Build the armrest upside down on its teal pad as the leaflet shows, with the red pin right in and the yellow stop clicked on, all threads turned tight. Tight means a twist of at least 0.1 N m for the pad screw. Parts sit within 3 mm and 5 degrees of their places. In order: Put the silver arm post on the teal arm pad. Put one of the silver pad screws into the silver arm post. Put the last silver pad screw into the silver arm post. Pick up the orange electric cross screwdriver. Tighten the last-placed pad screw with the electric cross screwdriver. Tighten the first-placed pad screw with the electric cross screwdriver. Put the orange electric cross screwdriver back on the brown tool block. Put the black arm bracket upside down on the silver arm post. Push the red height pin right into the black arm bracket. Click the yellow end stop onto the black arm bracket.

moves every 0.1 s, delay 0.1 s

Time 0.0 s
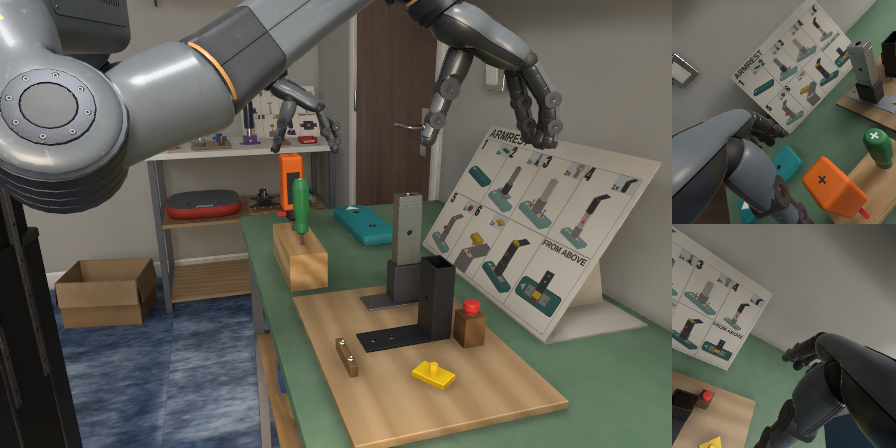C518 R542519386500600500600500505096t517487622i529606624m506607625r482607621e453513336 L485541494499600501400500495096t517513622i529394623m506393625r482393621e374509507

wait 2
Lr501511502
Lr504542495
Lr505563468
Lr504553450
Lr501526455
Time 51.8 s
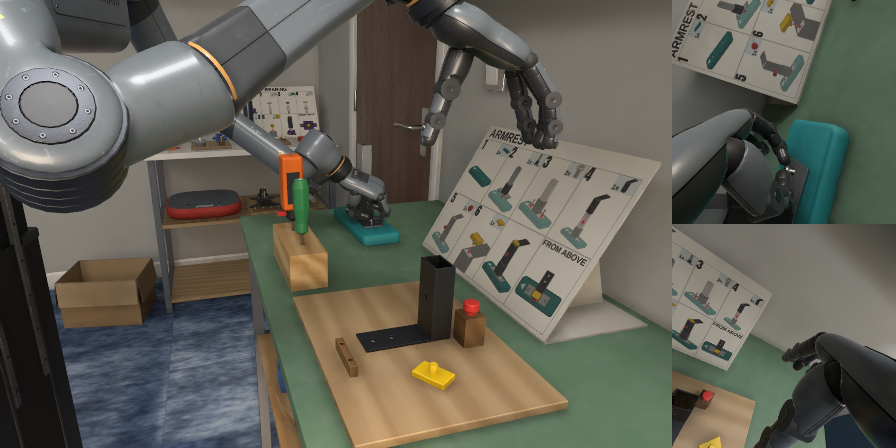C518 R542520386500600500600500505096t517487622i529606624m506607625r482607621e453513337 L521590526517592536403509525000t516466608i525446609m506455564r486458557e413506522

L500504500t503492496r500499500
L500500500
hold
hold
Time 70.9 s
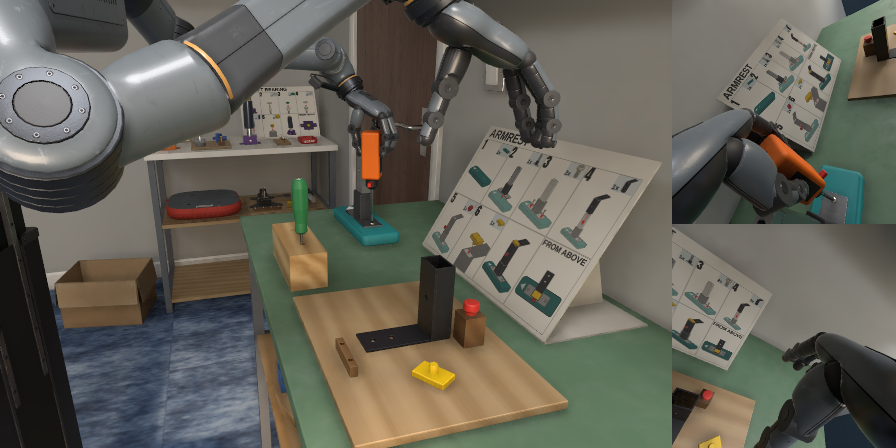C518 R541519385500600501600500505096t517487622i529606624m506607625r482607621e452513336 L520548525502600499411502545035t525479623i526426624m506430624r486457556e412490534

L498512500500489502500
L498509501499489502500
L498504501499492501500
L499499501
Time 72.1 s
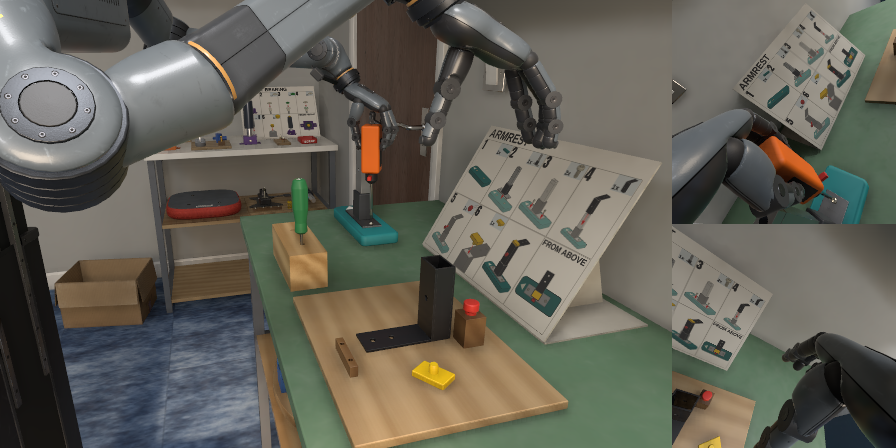C518 R542519386500600500600500505096t517487622i529606624m506607625r482607621e452513336 L520545525501600498405501530036t519479623i526427624m506428624r486457556e408490535

L504492501t505463486m500518493
L511486503500499500500
L525484509500497500500
L537486515500496500500
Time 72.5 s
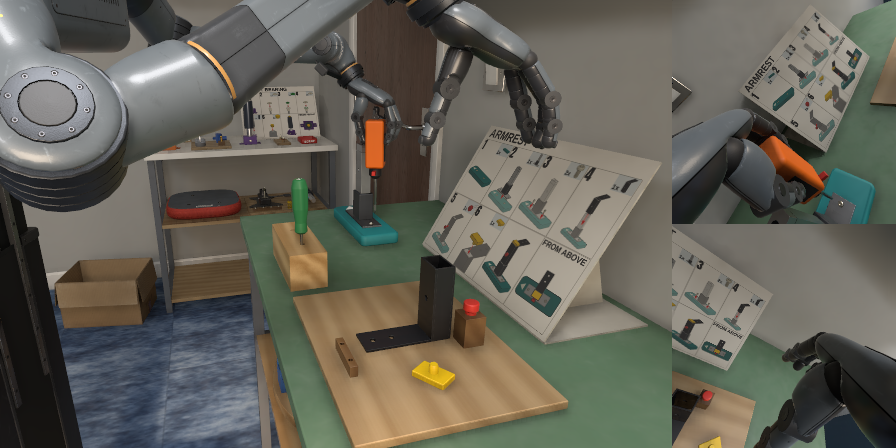C518 R541519386500600500600500505096t517487622i529606624m506607625r482607621e453513337 L525541528501600498404501528036t521479623i526427625m506428624r486457556e413489535

L544486521500496500500
L543487526500496500500
L537487532500495499500
L526487537501495499500
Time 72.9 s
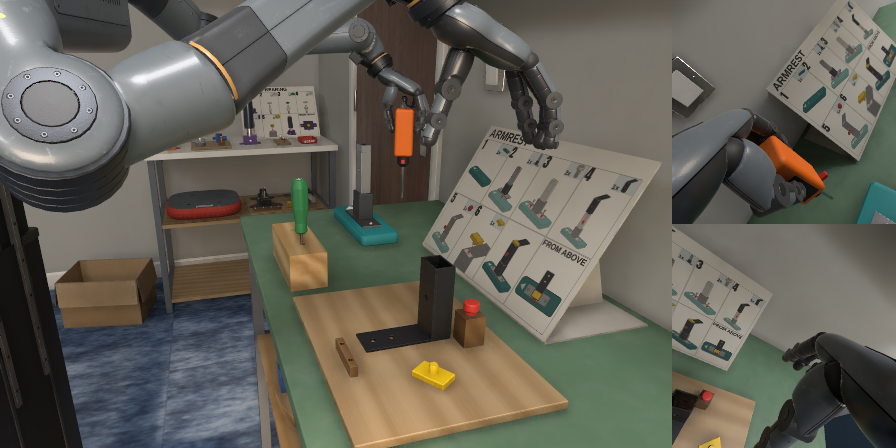C518 R542520386500600500600500505096t517487622i529606624m506607625r482607621e452513336 L543535539501600498402501522036t521479623i526427625m506428624r486457556e432487532

L506490540501495499500
L485494540501495499500
L465499531501494499500
L453502519501494499500
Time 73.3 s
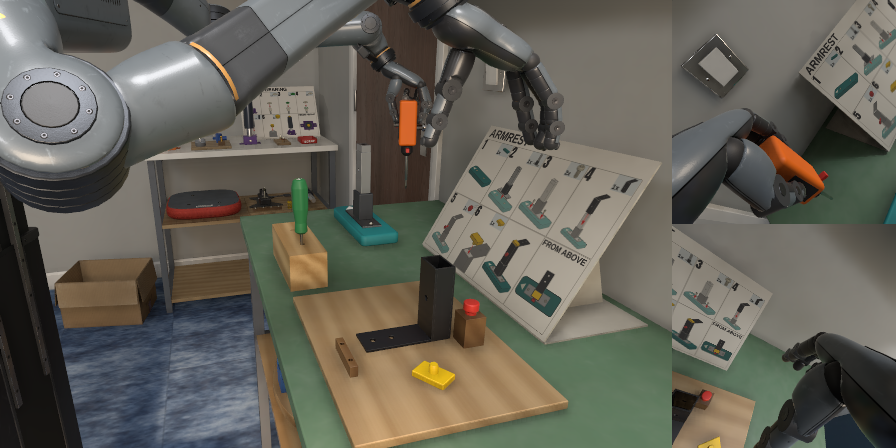C518 R542520386500600500600500505096t517487622i529606624m506607625r482607621e452513336 L539533555502600499401502514036t521479623i526427625m506428624r486457556e430485534

L447505508500495499500t505463486
L447506499500495499500
L452510494500495500500
L460512492500496501500
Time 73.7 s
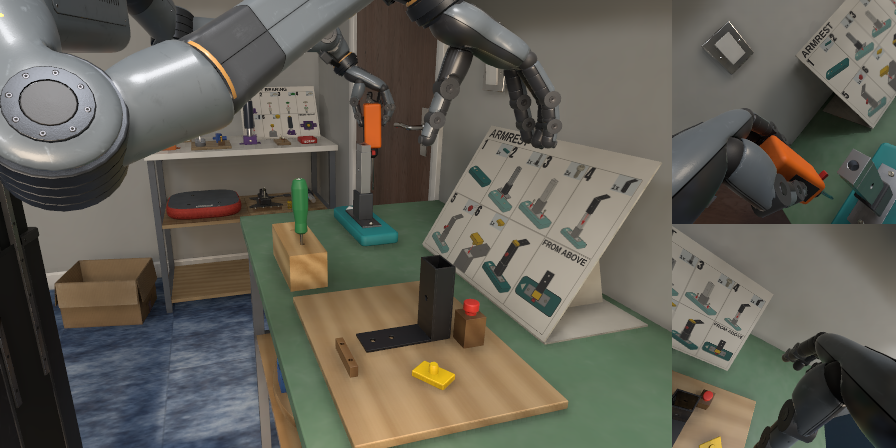C518 R542519386500600500600500505096t517487622i529606624m506607625r482607621e453513337 L517536555503600500400503507035t523479623i526427625m506429624r486457556e405484537

L476513494
L490512497500499500500
L498507499
hold
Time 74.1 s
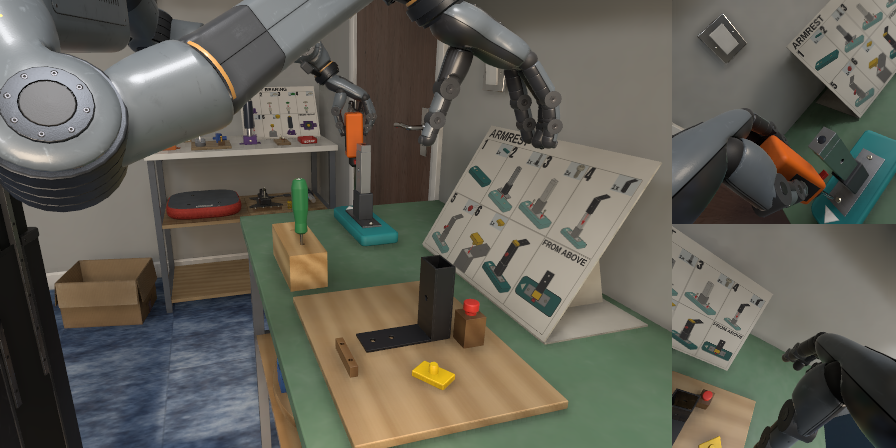C518 R542519386500600500600500505096t517487622i529606624m506607625r482607621e452513336 L511541553503600500400503505035t524479623i526427625m506429624r486457556e399485536

hold
hold
L499501499
L500504498t501463486
